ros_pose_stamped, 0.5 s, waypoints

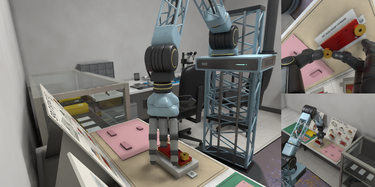R 768 124 53, 0 0 -100, 77 64 0, 19, tips 0 -23 157, 30 95 176, 0 19 159, -30 96 176. Camera 1173 480 357, -64 -73 -24, -74 67 -6
pose: {position: {x: 0.7682, y: 0.1236, z: 0.0527}, orientation: {x: 0.423, y: 0.906, z: 0.002, w: 0.001}}
gripper: {position: 0.0188}
thumb: {thumb_x: 0.0000, thumb_y: -0.0234, thumb_z: 0.1574}
index: {index_x: 0.0303, index_y: 0.0949, index_z: 0.1763}
middle: {middle_x: 0.0000, middle_y: 0.0187, middle_z: 0.1595}
ring: {ring_x: -0.0303, ring_y: 0.0957, ring_z: 0.1762}

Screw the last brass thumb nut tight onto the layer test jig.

pose: {position: {x: 0.7685, y: 0.1232, z: 0.0433}, orientation: {x: 0.424, y: 0.906, z: 0.002, w: 0.002}}
gripper: {position: 0.0043}
thumb: {thumb_x: 0.0000, thumb_y: -0.0181, thumb_z: 0.1552}
index: {index_x: 0.0303, index_y: 0.0950, index_z: 0.1762}
middle: {middle_x: 0.0000, middle_y: 0.0098, middle_z: 0.1548}
ring: {ring_x: -0.0303, ring_y: 0.0954, ring_z: 0.1763}
